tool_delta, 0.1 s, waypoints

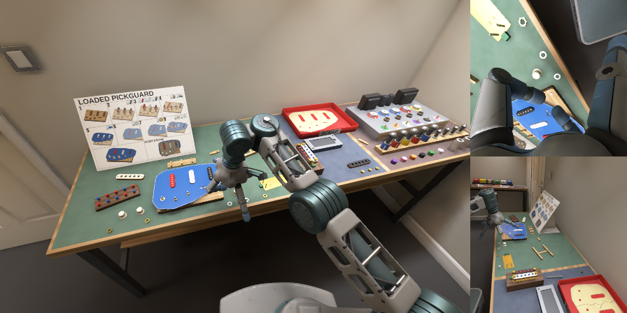R -20 577 436, -8 99 15, -89 0 -46, 21, tips 0 -20 127, 124 0 138, 0 20 128, -124 0 138. Base. Head -3 44. Camera 651, 0 69 72, 100 0 0

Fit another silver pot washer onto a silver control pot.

R523456517501501501500t500500500i500500501m500500500r500500500 E504501
